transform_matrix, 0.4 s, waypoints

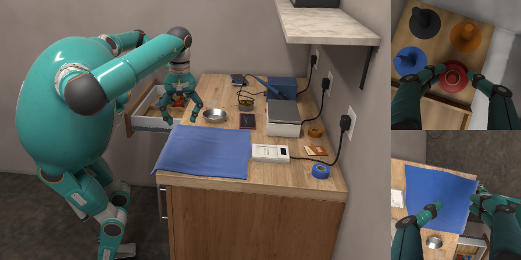R 379 -337 318, 0 0 -100, -100 1 0, 50, tips 0 -34 145, 12 33 146, -12 33 146. L 394 444 36, -1 41 -91, 100 2 -1, 44, tips 0 29 146, 12 -26 145, -12 -38 147. Base. Camera 352 -1229 757, 7 88 -47, 100 -8 -1
right matrix: -0.013 -1.000 0.002 0.379 -1.000 0.013 -0.005 -0.337 0.005 -0.002 -1.000 0.318; gripper: 0.050; thumb: 0.000 -0.034 0.145; index: 0.012 0.033 0.146; middle: -0.012 0.033 0.146
left matrix: -0.011 1.000 -0.014 0.394 0.914 0.016 0.406 0.444 0.406 -0.009 -0.914 0.036; gripper: 0.044; thumb: 0.000 0.029 0.146; index: 0.012 -0.026 0.145; middle: -0.012 -0.038 0.147
base: 0.000 0.000 0.000

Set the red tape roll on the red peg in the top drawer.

right matrix: -0.013 -1.000 0.003 0.379 -1.000 0.013 -0.005 -0.337 0.005 -0.003 -1.000 0.318
left matrix: -0.013 1.000 -0.011 0.393 0.916 0.016 0.400 0.444 0.400 -0.005 -0.916 0.033; gripper: 0.062; thumb: 0.000 0.037 0.146; index: 0.012 -0.043 0.147
